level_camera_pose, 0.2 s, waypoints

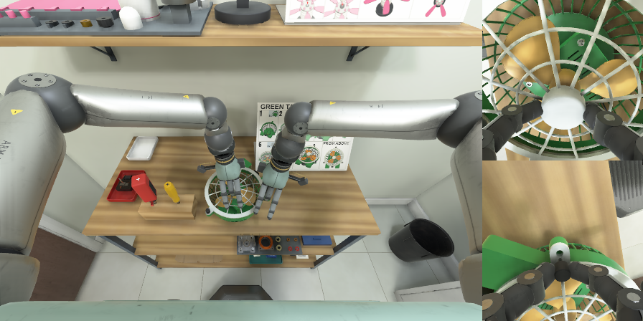R 90 572 329, -15 99 -5, -25 -9 -97, 9, tips 0 -15 145, 23 85 142, 0 12 146, -23 80 144. L -26 573 359, 15 99 -4, 0 4 100, 33, tips 0 27 145, 23 -78 145, 0 -24 146, -23 -78 145. Base. Head 0 50. Camera 695, 0 77 64, 100 0 0
R523643332485599495475491403009t500500500i500500500m500500500r500500500 L494643340515599496500504600033t500500500i500500500m500500500r500500500 B500500500 E500500

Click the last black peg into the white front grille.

R523643332485599495475491403000t500515494i500503498m500478489 L494644340515599496500504600019t500483495m500524491
